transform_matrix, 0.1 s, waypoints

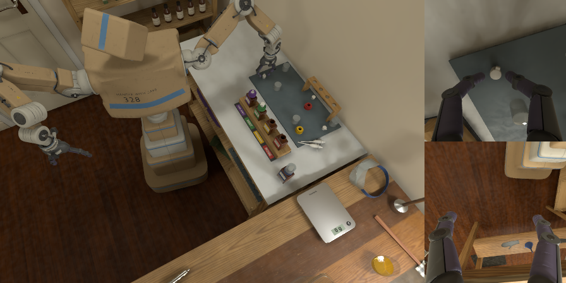R 301 -362 185, 0 0 -100, 0 100 0, 126, tips 0 -74 146, 0 74 147. L -43 670 36, 0 0 -100, 5 100 0, 33, tips 0 25 146, 0 -25 146. Base. Camera 823 144 1145, -42 10 -90, 25 97 -1
right matrix: -1.000 0.001 -0.002 0.301 0.001 1.000 0.000 -0.362 0.002 0.000 -1.000 0.185; gripper: 0.126; thumb: 0.000 -0.074 0.146; index: 0.000 0.074 0.147
left matrix: -0.999 0.052 0.003 -0.043 0.052 0.999 0.002 0.670 -0.003 0.002 -1.000 0.036; gripper: 0.033; thumb: 0.000 0.025 0.146; index: 0.000 -0.025 0.146
base: 0.000 0.000 0.000

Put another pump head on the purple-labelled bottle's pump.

right matrix: -1.000 0.001 0.000 0.301 0.001 1.000 0.001 -0.362 0.000 0.001 -1.000 0.185
left matrix: -0.999 0.053 0.005 -0.043 0.053 0.999 0.002 0.670 -0.005 0.002 -1.000 0.031; gripper: 0.025; thumb: 0.000 0.020 0.146; index: 0.000 -0.021 0.146
base: 0.000 0.000 -0.001
